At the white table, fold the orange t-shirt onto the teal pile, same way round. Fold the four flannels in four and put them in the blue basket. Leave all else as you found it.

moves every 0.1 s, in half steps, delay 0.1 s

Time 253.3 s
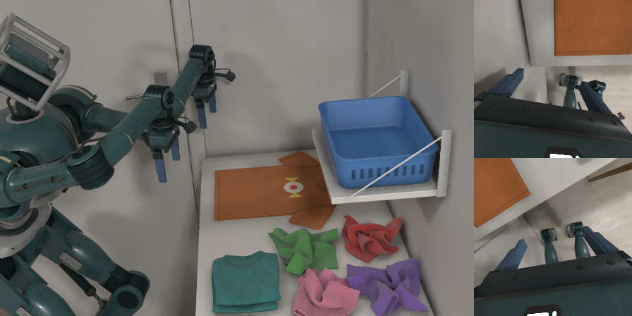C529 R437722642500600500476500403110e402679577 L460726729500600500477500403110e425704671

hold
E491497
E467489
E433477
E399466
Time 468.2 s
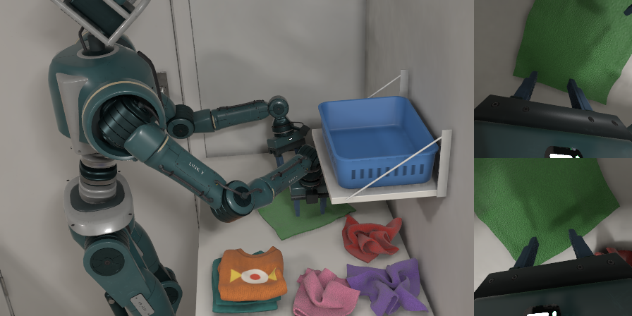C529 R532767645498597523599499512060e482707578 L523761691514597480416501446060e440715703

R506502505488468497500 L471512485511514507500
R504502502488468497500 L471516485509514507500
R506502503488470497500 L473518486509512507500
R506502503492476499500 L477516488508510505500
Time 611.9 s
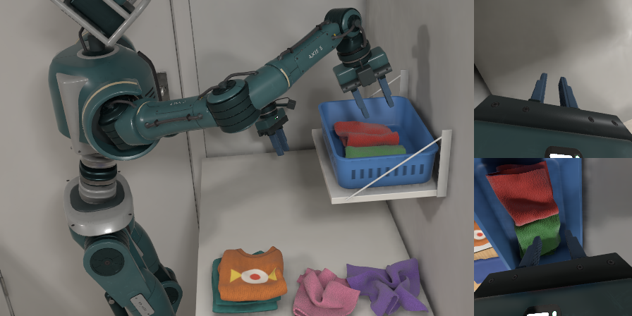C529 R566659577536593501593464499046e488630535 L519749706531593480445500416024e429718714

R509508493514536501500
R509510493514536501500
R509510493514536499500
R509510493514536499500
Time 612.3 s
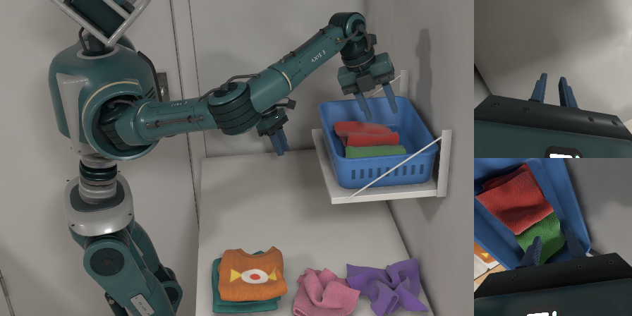C529 R568661576536593501588466467046e488631535 L519749706531593480445500416024e429718714

R509510493514536501500e502498502
R511508491514536501500
R509506491514536501500
R509508491512536501500
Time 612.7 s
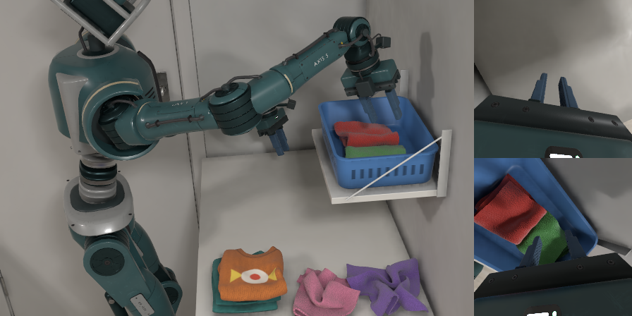C529 R570663574536593501577472442046e488632535 L519749706531593480445500416024e429718714

R509508491512536501500
R509508493514536501500
R509506491514536501500
R509506491514536501500
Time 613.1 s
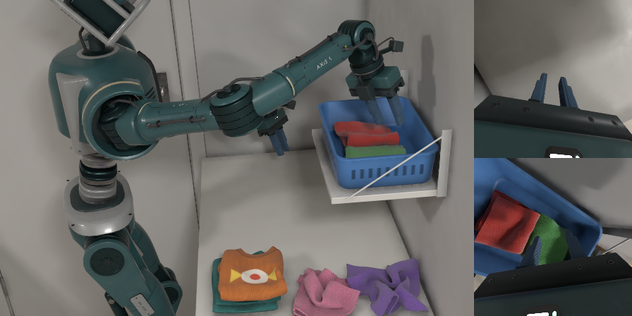C529 R572665572535594501561478424046e489633536 L519749706531593480445500416024e429718714

R511508491512536501500
R511510493512536501500
R511510493514536501500e505498506
R511512493514536501500e505498506
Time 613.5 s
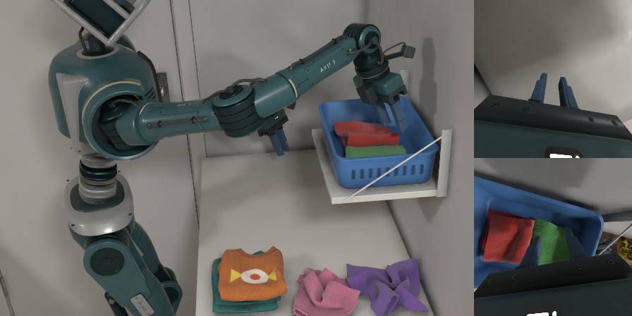C529 R574666571534594501539486409046e490633537 L519749706531593480445500416024e429718714

R513512493514536501500e507500509
R512516495514536503500
R512520497514536501500
R516532497512532501500
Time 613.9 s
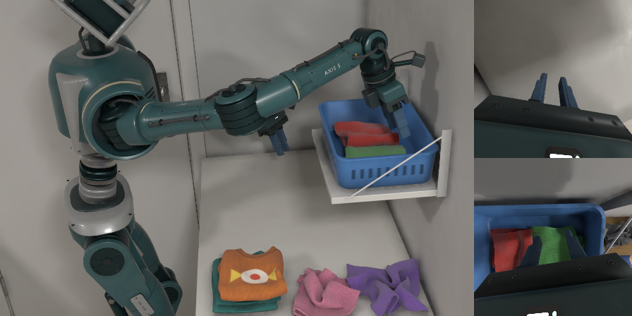C529 R577670570533594501511497401046e491634539 L519749706531593480445500416024e429718714

R518540500508524501500
R516546499504514500500
R512542501
R504526498
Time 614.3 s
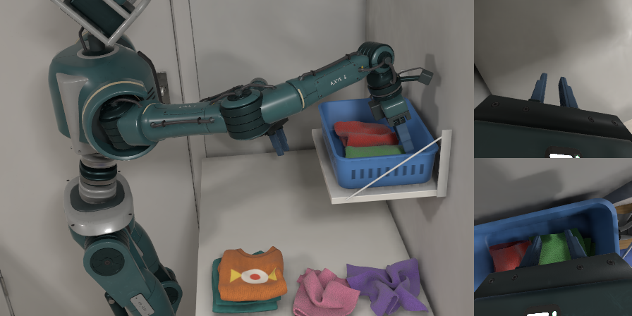C529 R580679569533594501502500400046e493638540 L519749706531593480445500416024e429718714

R500508500
R500500500
hold
hold
R500504500
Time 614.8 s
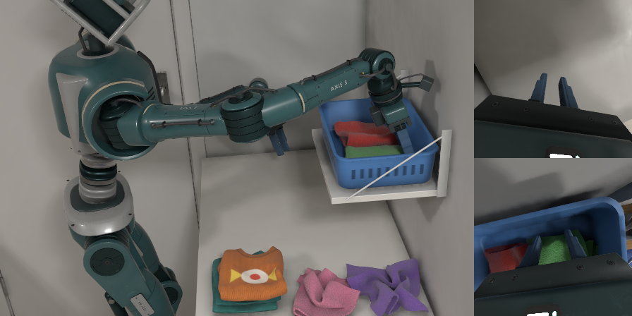C529 R580680569533594501502500400046e493638540 L519749706531593480445500416024e429718714

R498506500
R498512500
R500514500
R500516500
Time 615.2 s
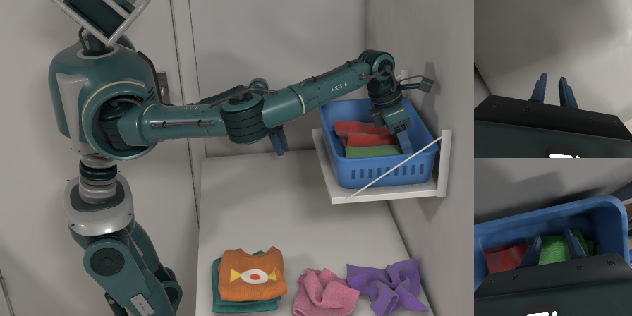C529 R579682569533594501502500400046e493639539 L519749706531593480445500416024e429718714

R500516502
R498514500500498502500
R498510500
R500506500
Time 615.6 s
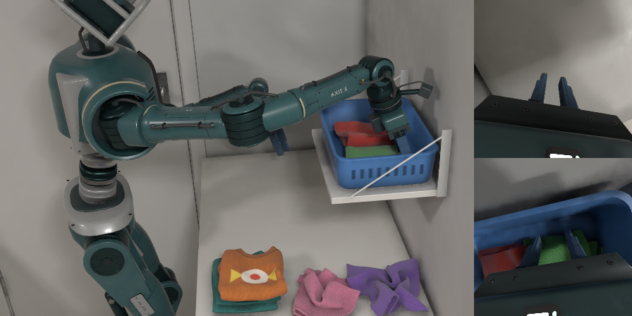C529 R579684569532595501503500400046e493641539 L519749706531593480445500416024e429718714

hold
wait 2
R500502500
R500504500
R500506500
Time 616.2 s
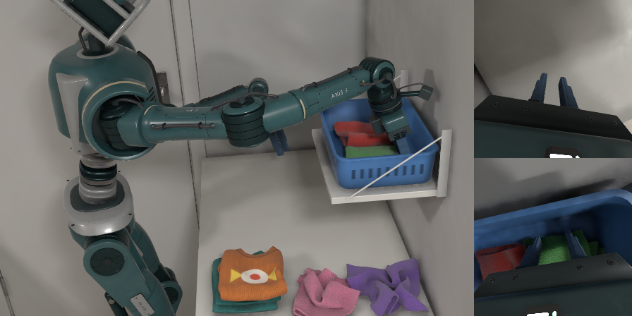C529 R579685570532595501503500400046e493641539 L519749706531593480445500416024e429718714

hold
R500504500
R500506500
hold
R500506498
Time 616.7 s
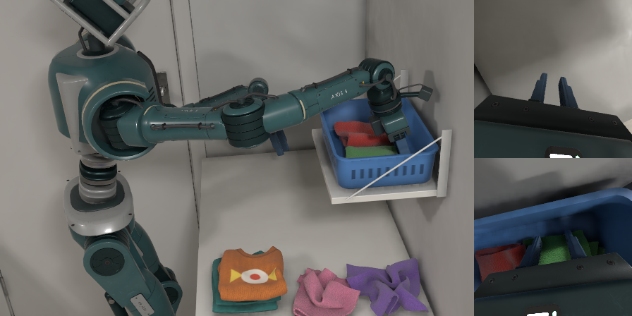C529 R579685570532595501503500400046e493641539 L519749706531593480445500416024e429718714

R500508498
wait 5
R502508500500500500497
hold
R500508498498502500497
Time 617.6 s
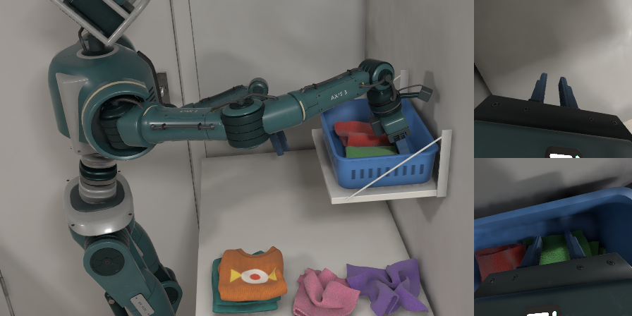C529 R579686570533594502504501400043e493641539 L519749706531593480445500416024e429718714

hold
R500508496498500502497
R500510496500500502500
R500510498500500502497
